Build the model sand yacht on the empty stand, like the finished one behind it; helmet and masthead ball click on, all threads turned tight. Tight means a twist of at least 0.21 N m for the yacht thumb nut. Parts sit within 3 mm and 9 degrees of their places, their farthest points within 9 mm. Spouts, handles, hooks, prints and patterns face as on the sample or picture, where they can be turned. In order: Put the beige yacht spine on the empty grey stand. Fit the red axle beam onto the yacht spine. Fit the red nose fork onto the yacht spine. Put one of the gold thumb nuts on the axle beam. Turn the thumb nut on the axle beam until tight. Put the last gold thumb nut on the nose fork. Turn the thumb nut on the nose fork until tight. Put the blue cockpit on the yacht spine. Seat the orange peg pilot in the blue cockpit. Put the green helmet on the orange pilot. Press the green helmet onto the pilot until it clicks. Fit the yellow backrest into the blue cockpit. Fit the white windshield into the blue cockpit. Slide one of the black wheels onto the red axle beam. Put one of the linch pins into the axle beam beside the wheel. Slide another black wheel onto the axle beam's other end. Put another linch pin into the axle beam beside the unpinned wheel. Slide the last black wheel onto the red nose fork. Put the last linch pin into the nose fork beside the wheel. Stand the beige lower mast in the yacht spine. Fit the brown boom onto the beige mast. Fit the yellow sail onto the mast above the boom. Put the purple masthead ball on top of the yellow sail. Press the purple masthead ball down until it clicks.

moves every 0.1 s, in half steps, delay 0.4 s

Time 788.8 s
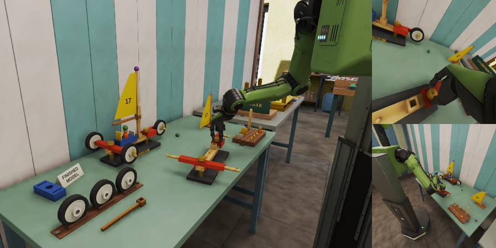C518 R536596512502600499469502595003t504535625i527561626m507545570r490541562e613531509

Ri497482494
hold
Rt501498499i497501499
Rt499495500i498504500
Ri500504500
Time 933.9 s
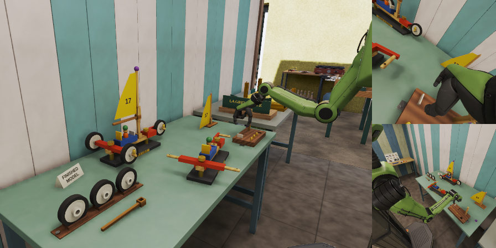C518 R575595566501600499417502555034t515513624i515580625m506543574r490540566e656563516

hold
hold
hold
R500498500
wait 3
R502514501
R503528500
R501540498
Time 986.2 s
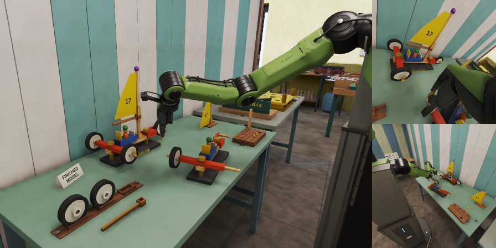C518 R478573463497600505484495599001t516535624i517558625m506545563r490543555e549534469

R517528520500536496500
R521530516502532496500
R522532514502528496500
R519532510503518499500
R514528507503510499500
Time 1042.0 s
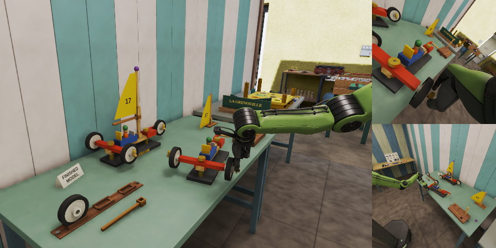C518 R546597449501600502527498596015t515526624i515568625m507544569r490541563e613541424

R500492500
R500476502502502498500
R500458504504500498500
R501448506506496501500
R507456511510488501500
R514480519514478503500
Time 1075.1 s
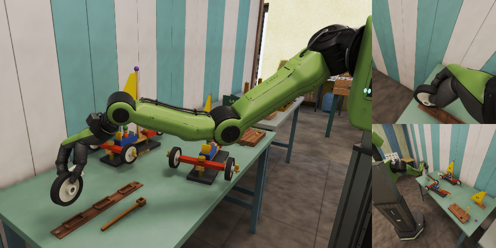C518 R427577388485594469409499540007t515537623i524559624m506560624r490542556e526550415

R538432444512468499500
R535444453510474499500
R526458466506480501500
R516472478504486500500
R507488489
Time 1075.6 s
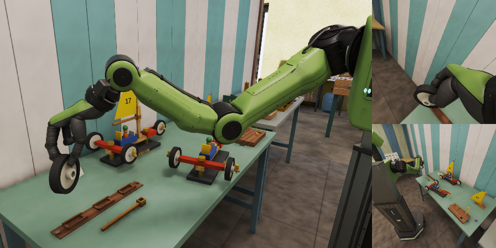C518 R436556370495597478401497511007t515537623i524559624m506560624r490542556e524544404

hold
hold
hold
hold
R502498500
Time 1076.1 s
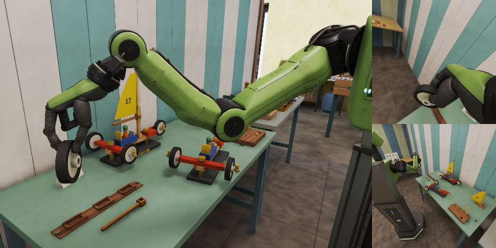C518 R442546363498599484400497495007t515537623i524559624m506560624r490542556e523541398

B496500498
B486500494
B472500487
B460501481
B449501475
R504496504 B442501473
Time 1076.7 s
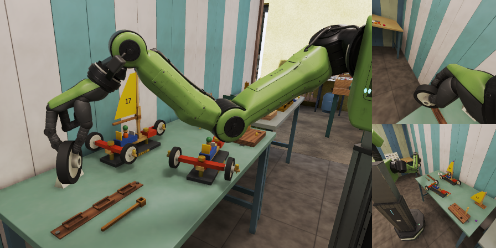C518 R443547363498599484400497495007t515537623i524559624m506560624r490542556e524541398

B437502471
B435502469
B436502471
R502498500500500500500 B441501474
Rt502516494m499491496r500501500 B448501477
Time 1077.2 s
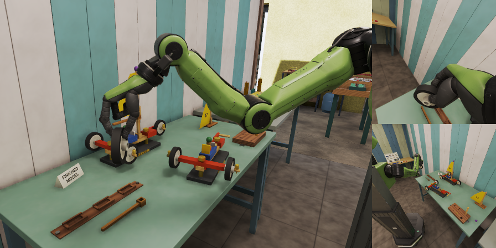C518 R464547388497599484400497503007t515537623i524559624m506560624r490542556e544541414

B458501480
B469501485
R496502496 B482500492
B493500497
B500500492
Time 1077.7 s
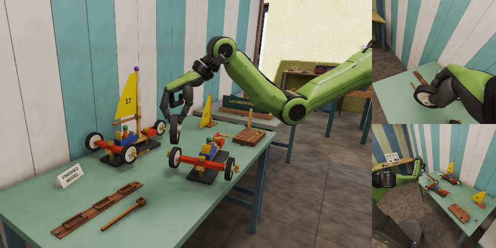C518 R492546415495599484401497512007t515537623i524559625m506560624r490543556e577541435

B501500482
R500500504 B500500470
B500500459
B500500450
R500500500 B500500442
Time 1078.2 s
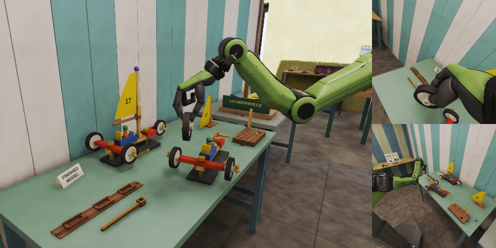C518 R501546423495599484401497516007t515537623i524559625m506559624r490543556e587541441

B500500435
R501500502 B500500428
B500500424
R503498501 B500500421
B500500418
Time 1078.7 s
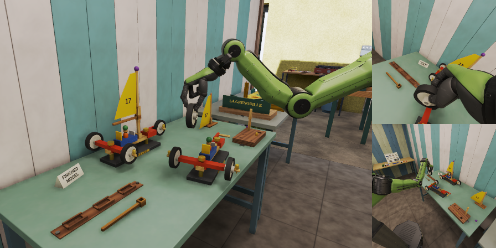C518 R506547457492599486406497533007t515537623i524559625m506559624r490543556e593541457

B500500417
R501500502 B500500419
B500500423
B500500426
B500500431
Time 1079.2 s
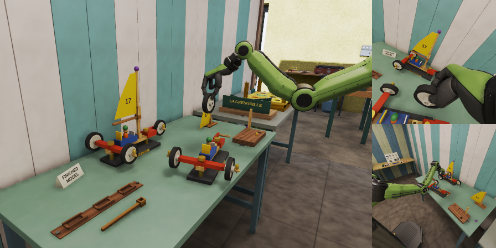C518 R526546507488599489419497559007t515537623i524559625m506559624r490543556e609541481

R499498499 B500500438
B500500447
B500500456
B500500466
R500500497 B500500477
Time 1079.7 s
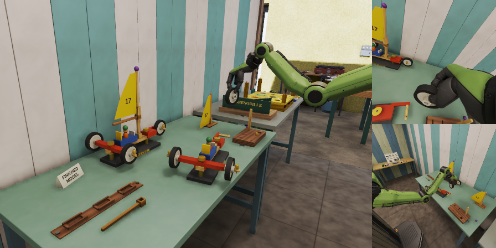C518 R559547547486599492438497579007t515537623i524559625m506559624r490543556e632541500

B500500488
R497500498
hold
hold
hold
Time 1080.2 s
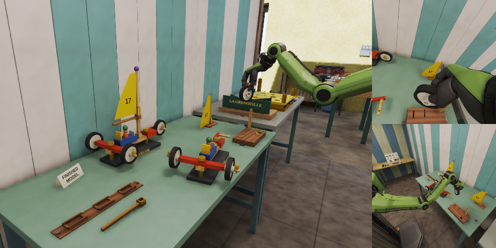C518 R577546562485599494449497586007t515537623i524559625m506559624r490543556e646541507

hold
R497516491501494498500
R490536479503488495500
R483558467504480493500
R480570458507474493500
R478584447508470491500
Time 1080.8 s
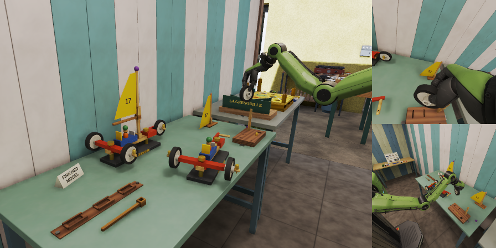C518 R577547562485599494449497586007t515537623i524559625m506559624r490543556e646541507

R476588441509468494500
R476590439509466494500
R477588437509466494500
R476586434508468496500
R474584435508468496500
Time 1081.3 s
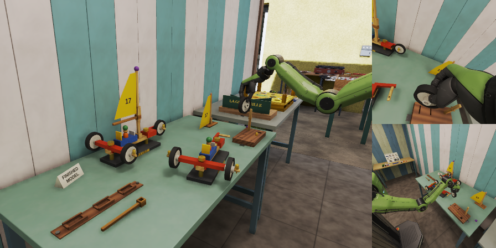C518 R573562554492600497433497574007t515537623i524559625m506559624r490543556e647549500

R471576442507472497500
R469564453507476497500
R469542470504484498500
R474518488503492499500
R484502499
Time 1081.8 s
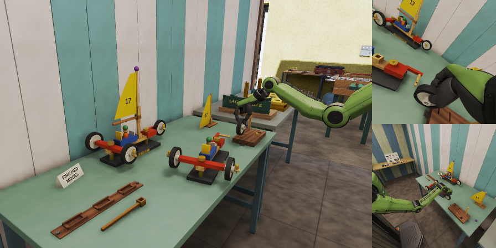C518 R567586537497600503414496551007t515537623i524559625m506559624r490543556e648560486

hold
hold
R501500498500500500500
R500500500
R496498502
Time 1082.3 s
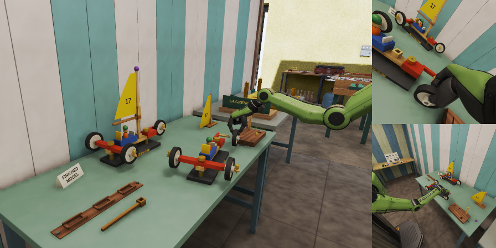C518 R561595531498600506408495539007t515537623i524559625m506559624r490543556e646560482

R492498504502498501500
R489498505
R488498504
R488498504
R491500503
R491498503
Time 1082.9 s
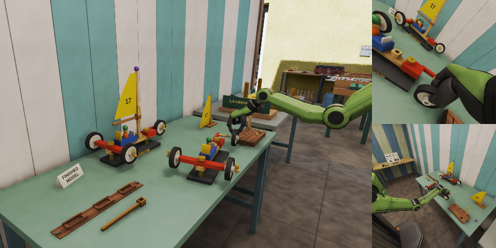C518 R560595532498600507408495539007t515537623i524559625m506559624r490543556e645559483

R491500503
R491500503
R491500503
R491498503
R491498503
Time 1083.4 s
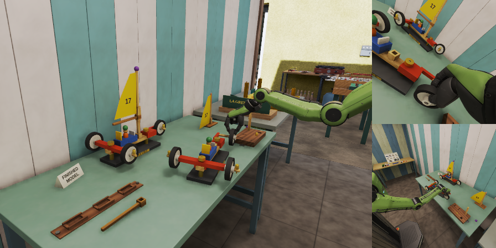C518 R557595533497600507408495538007t515537623i524559625m506559624r490543556e643556484

R491500503
R491500503
R491498503
R491500503
R491500503
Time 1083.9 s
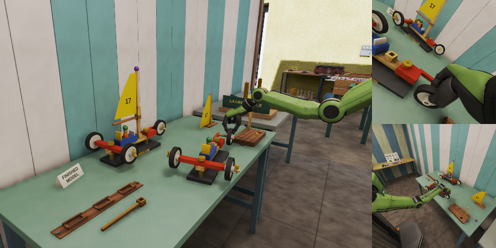C518 R554595534497600507408495538007t515537623i524559624m506559624r490543556e641554486

R491500503
R489498505
R489498505t501516494i498492497m500491496
R491500503
R491500503
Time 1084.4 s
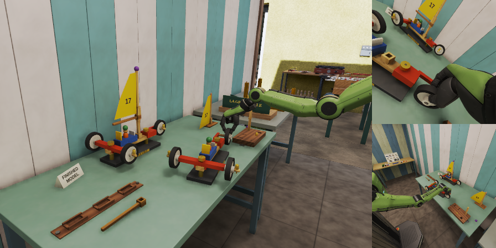C518 R552595535497600507408495538007t515537623i524559624m506559624r490543556e639551487

R491500503
R491498503
R491498503
R491500503
R491500503
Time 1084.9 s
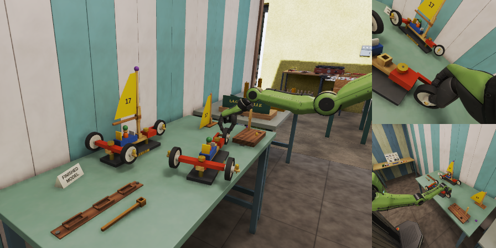C518 R549595536497600507408495538007t515537623i523559624m506559624r490543556e637547489

R491498503
R493498503
hold
hold
R500500500t500514495i499493498m500492497
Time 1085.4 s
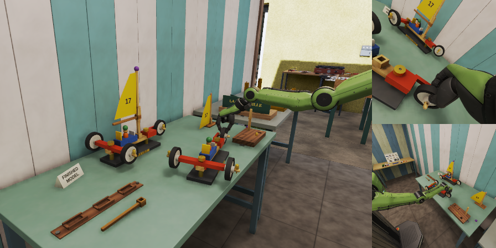C518 R547595537497600507408495538007t515537623i523559624m506559624r490543556e635543490

Rt500506498i500497499m500497499
Rt500499500i500501500m499500500
Rt500498500i500502500m500502500
Rt500497500i500503500m500503500
Rt500497500i500504500m500504500
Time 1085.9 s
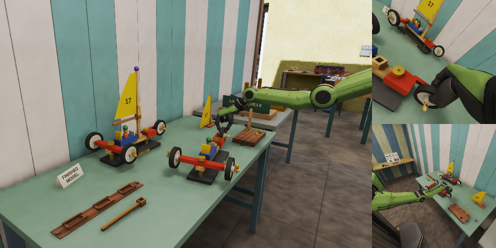C518 R546595537497600507408495538007t515537623i523559625m507559625r490543556e634541491

Rt500491500i500508500m500508500r500499503
Rt500491500r500498506
Rt500492501i500505501r500497507
Rm500502501r500498506
Rr500499504
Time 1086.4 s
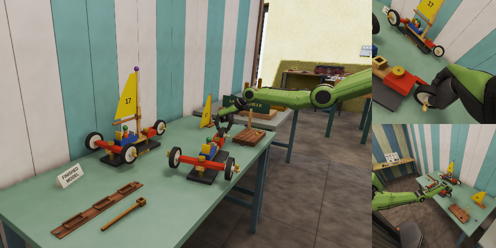C518 R546595537497600507408495538016t515533624i523564625m506564625r490543556e634541491

Rm500501500
hold
Rr500500501
hold
hold
R500492500
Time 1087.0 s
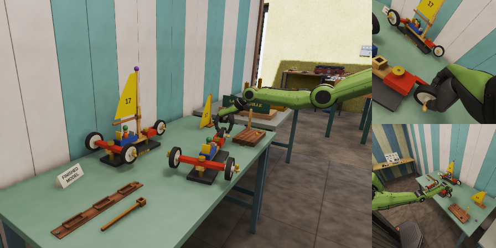C518 R546595537497600507408495538032t515523625i523570626m507570625r490540565e634541491

R501482498
R501470498
R501462498
R498462499
R498470499
R500482500
R500492500
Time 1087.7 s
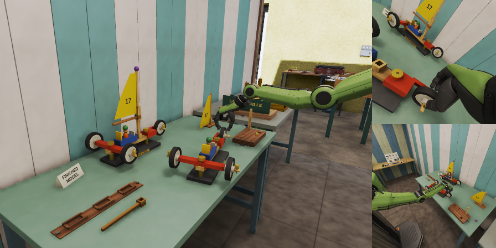C518 R546591537497600507408495538032t515523625i523570626m507571625r490540566e634542490

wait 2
Rt500499500i500501500
Rt500494501i500507501m499494497
Rt500483502i497520502m498480483
Rt500472500i494527500m499476467
Rt500472497i493526496m501482459
Rt501481496i495516496m501492471
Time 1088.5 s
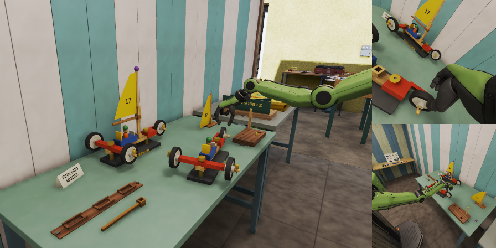C518 R546585537497600507408495538032t515523625i523570626m507571625r490540566e634542490

Rm501499485
Rm500500493
hold
hold
hold
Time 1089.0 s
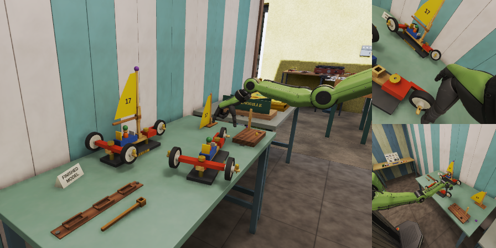C518 R546585537497600507408495538064t515494625i517601625m506544585r490540566e634542490

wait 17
R508490510500504500500t499514502i499493502
R519482522498508499500t499519502i499488502
R537486539496516499500i500489501
R554496552494522498500t500512500i500489500
R570506561494528498500t500512500i500490500
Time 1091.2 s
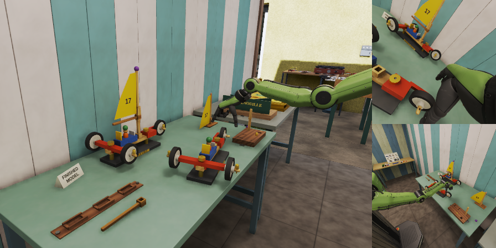C518 R546585537497600507408495538072t516488623i516606624m506544575r490540566e634542490

R577514565494530498500t500513500i500489500
R584520565496530499500t500511500i500489500
R583522562497530498500t500509500i500489500
R587524560497530498500t500501500i500488500
R587524557498530499500t500502500i500494500
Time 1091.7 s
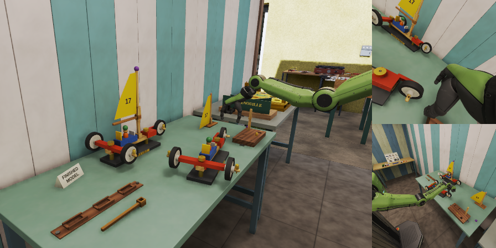C518 R557583547499600503415497552040t515511625i515588626m506544575r490540566e640546495

R589528554498530499500t500499500
R587530550500528500500t501506499i501494499m500500499r500500499
R577532544500526500500t500503500i500497500m501500500r500501500
R564532533500520500500t501506499i501493499m500500499r500500499
R543532521501512498500t500499500i499501500m500500501r500500501
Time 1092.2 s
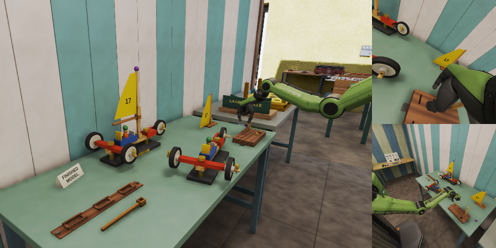C518 R579589563500600500433500574021t515521625i515572626m506544574r490540566e653554501

R526528512501506498500t500499500
R511516505
Ri500501500
R500500500500500500500
R500500500
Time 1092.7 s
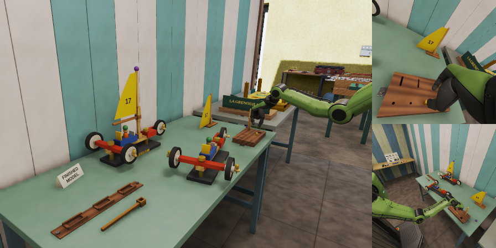C518 R597597573500600500449500586014t515527624i516567625m506544574r490540566e665559504

R500502500
R500512500
R501526498
R501538498500498500500
R500542500
R500536500502498501500
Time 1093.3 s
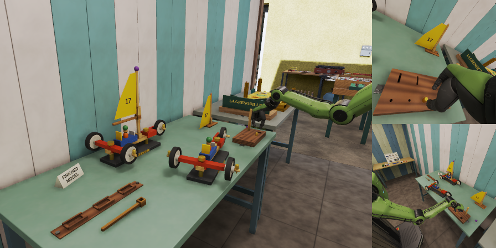C518 R599600574500600500450500587017t515525624i515569625m506544575r490540567e666560504

R500526500
R500514500
R498504499500500500500
hold
R500500500
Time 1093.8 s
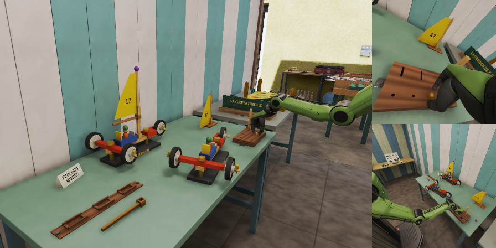C518 R599609574500600500449500586017t515525624i515569625m506544575r490540567e666561503

Rt500504500i500497500
Rt500505500i500496500
R499498502i500496500
Rt500504500i500496500
Rt500501500i500499500r500500499
Rt500505499i500494499m500500498r500500498
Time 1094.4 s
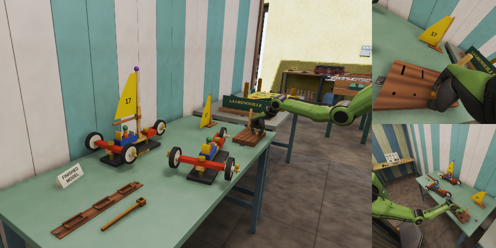C518 R599610574500600500449500586016t515526624i515569625m506544575r490540567e666561503

Rt500501500i500499500m500500499r500500499
Rt500504499i500495499m500500499r500500499
Rt500499500i499500500m500500501r500500501
Rt500504499i500495499m500500499r500500499
Rt500508498i501492498m500500497r500500497
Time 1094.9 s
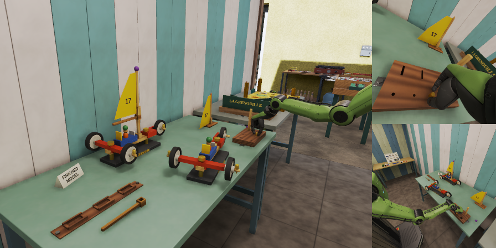C518 R598610574500600500449500586008t515531624i516564625m506544575r490540566e666561503

hold
Rt501508498m500500497r500500497
Ri501493498m500500497r500500497
Rm500500497
Rm500500497r500500497
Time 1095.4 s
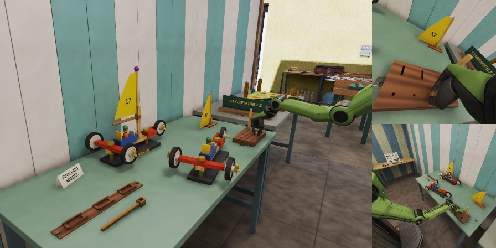C518 R599610574500600500449500586002t515534623i516559625m506544572r490540564e666561503

Rm500500497r500501497
R500498500
R500488500t500508498m500500497r500501498
R500478500
R500474500500502500500
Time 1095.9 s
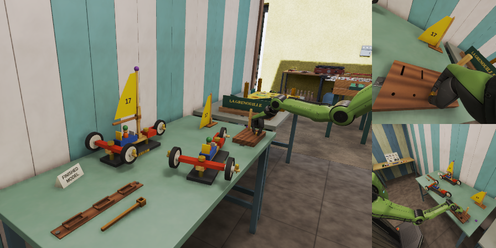C518 R599610574500600500449500586001t515535624i516558625m506544568r490540560e666561503

R500474500t501508498i501492498m500501498r500501499
R500474500
R498472499
R498464499500502500500
R496450502
